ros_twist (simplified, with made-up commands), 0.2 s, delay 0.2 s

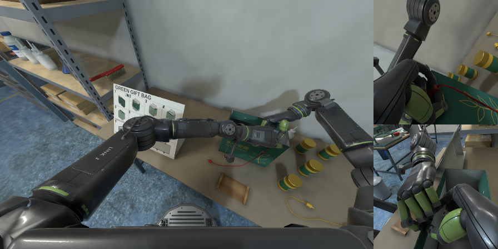R 383 -339 976, -63 28 -73, 41 91 0, 15, tips 13 25 124, 15 68 125, 7 44 75, -10 40 66, -21 39 59. L 370 -345 958, 25 -65 -72, 44 74 -52, 1, tips 24 -35 105, 21 -57 107, 6 -45 61, -10 -43 56, -22 -42 51. Base. Head 0 50. Camera 100 -4 1411, 64 0 -77, 0 -100 0

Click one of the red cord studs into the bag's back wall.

right_twist: {linear: {x: 0.021, y: -0.010, z: -0.001}, angular: {x: 0.00, y: 0.00, z: 0.00}}
right_gripper: {position: 0.000}
right_thumb: {thumb_x: 0.007, thumb_y: 0.004, thumb_z: -0.001}
right_index: {index_x: 0.000, index_y: 0.000, index_z: 0.000}
right_middle: {middle_x: 0.000, middle_y: 0.000, middle_z: 0.000}
right_ring: {ring_x: 0.000, ring_y: 0.000, ring_z: 0.000}
right_little: {little_x: 0.000, little_y: 0.000, little_z: 0.000}
left_twist: {linear: {x: -0.025, y: 0.011, z: 0.001}, angular: {x: 0.00, y: 0.00, z: 0.00}}
left_gripper: {position: 0.000}
left_thumb: {thumb_x: -0.005, thumb_y: 0.005, thumb_z: 0.005}
left_index: {index_x: -0.005, index_y: -0.005, index_z: 0.005}
left_middle: {middle_x: 0.000, middle_y: 0.000, middle_z: 0.000}
left_ring: {ring_x: 0.000, ring_y: 0.000, ring_z: 0.000}
left_little: {little_x: 0.000, little_y: 0.000, little_z: 0.000}
cmd_vel: {linear: {x: 0.000, y: 0.000}, angular: {z: 0.00}}
head: {pan: 0.00, tilt: 0.00}
